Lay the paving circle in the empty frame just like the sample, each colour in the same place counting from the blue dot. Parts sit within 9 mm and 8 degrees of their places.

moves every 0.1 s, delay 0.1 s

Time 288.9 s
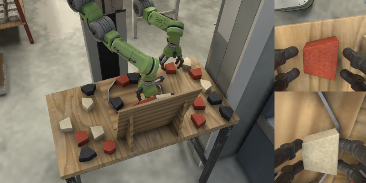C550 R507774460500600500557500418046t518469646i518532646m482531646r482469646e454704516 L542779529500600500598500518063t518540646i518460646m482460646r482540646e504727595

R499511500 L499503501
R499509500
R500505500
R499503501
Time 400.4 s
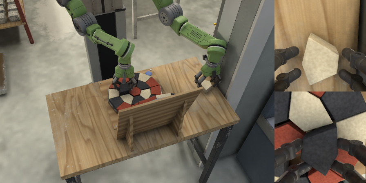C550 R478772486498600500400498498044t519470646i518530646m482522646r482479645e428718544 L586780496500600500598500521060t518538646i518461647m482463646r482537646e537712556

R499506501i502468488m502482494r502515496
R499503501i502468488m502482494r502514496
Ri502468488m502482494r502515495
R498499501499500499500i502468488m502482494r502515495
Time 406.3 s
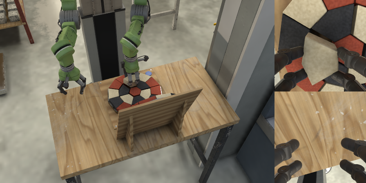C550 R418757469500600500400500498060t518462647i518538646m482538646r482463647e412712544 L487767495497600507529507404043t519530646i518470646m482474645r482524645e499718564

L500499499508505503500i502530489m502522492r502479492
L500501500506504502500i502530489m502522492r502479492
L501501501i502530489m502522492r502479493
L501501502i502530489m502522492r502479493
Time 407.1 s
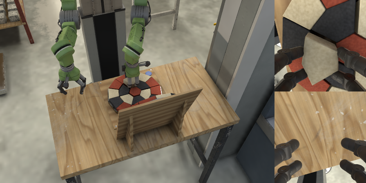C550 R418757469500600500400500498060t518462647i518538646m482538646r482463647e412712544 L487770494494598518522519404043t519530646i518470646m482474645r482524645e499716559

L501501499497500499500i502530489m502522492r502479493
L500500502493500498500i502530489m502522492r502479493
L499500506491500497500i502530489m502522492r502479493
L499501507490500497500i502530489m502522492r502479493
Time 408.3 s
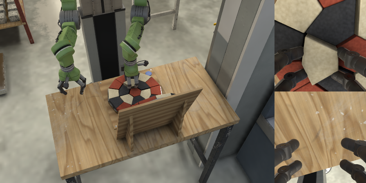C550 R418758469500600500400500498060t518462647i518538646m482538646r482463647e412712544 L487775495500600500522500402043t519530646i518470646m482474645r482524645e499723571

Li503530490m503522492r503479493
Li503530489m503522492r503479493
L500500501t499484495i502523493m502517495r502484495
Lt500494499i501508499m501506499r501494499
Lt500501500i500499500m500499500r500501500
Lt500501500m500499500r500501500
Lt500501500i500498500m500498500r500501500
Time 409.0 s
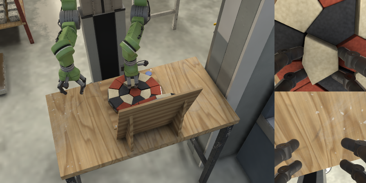C550 R418758469500600500400500498060t518462647i518538646m482538646r482463647e412712544 L487775495500600500522500402046t519532646i518469646m482473646r482526646e499722570

Lt500502500i500498500m500498500r500502500
Lt500506500i500494500m500492500r500507500
Lt499511500i500486500m500486500r500515500
Lt499515500i500478500m500482501r500522500
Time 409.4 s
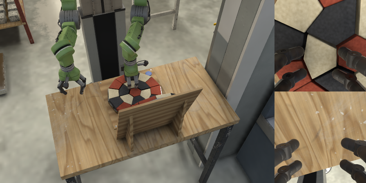C550 R418758469500600500400500498060t518462647i518538646m482538646r482463647e412712544 L487775495500600500522500402053t519535646i518466646m482469646r482530646e499722570

Lt499518500i500472499m500480501r500529500
Lt500518500i500469497m500479500r500532498
Lt500516500i500479498m500474499r500531496
Lt500519500i500488500m500470497r500516499
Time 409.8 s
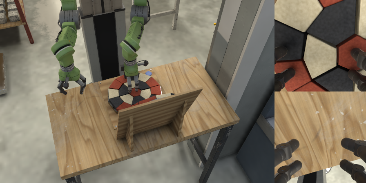C550 R418758469500600500400500498060t518462647i518538646m482538646r482463647e412712544 L487775495500600500522500402106t518557646i518434645m482447647r482563646e499722570

Lt500512501i500494502m500471494r500507501
Lt500507501i500498502m500491499r500500503
Lt500505500m500503502
Lt500505499m500508504
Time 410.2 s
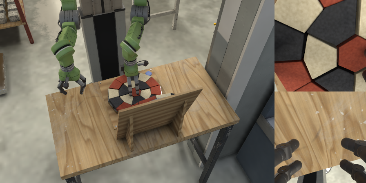C550 R418758469500600500400500498060t518462647i518538646m482538646r482463647e412712544 L487775495500600500522500402126t518572647i518425646m482419643r482575646e499723571

Lt500503498m500505502
Lt500500499
Lt500498500
L501497501
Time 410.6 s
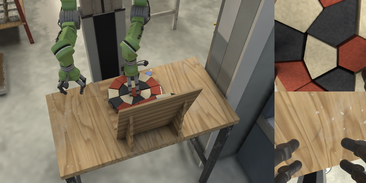C550 R418758469500600500400500498060t518462647i518538646m482538646r482463647e412712544 L487775495500600500522500402126t518575646i518426646m482426646r482574647e499723571

L500489501
L500480501
L502473502500499500500
L506471505500498499500
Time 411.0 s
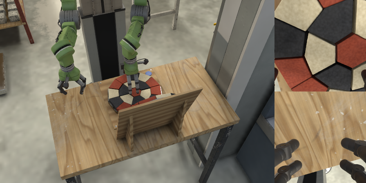C550 R418758469500600500400500498060t518462647i518538646m482538646r482463647e412712544 L487769495500600500522500402126t518574646i518426646m482426646r482574647e499721570

L519468513500493499500
L533468522500488500500
L547469531500484501500
L556471537500481500500
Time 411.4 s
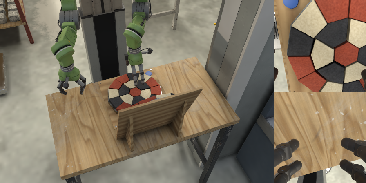C550 R418758469500600500400500498060t518462647i518538646m482538646r482463647e412712544 L496756501500600499534499406126t518574646i518426646m482426646r482574647e502717577

L557474538501480500500
L551478534501482499500
L535486523501488499500
L519493513501493499500
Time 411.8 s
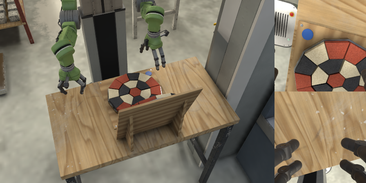C550 R418757469500600500400500498060t518462647i518538646m482538646r482463647e412712544 L519746515500600498557499418126t518574646i518426646m482426646r482574647e505712587

L508497506
Le498476506
L500500501501500500500
hold
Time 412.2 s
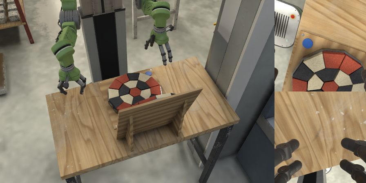C550 R418758469500600500400500498060t518462647i518538646m482538646r482463647e412712544 L522745517500600499561499420126t518574646i518426646m482426646r482574647e505710587

hold
hold
hold
hold
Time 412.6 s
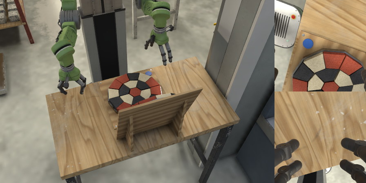C550 R418757469500600500400500498060t518462647i518538646m482538646r482463647e412712544 L522745517500600500561500420126t518574646i518426646m482426646r482574647e505710587

hold
hold
hold
hold
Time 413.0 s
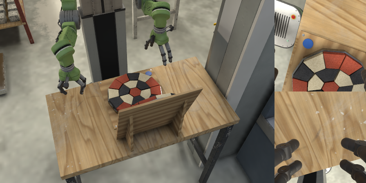C550 R418758469500600500400500498060t518462647i518538646m482538646r482463647e412712544 L522745517500600500561500420126t518574646i518426646m482426646r482574647e505710587

hold
hold
hold
hold
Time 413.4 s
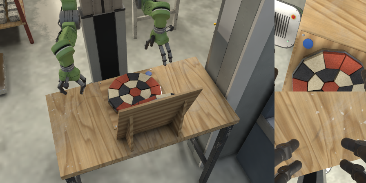C550 R418757469500600500400500498060t518462647i518538646m482538646r482463647e412712544 L522745517500600500561500420126t518574646i518426646m482426646r482574647e505710587

done
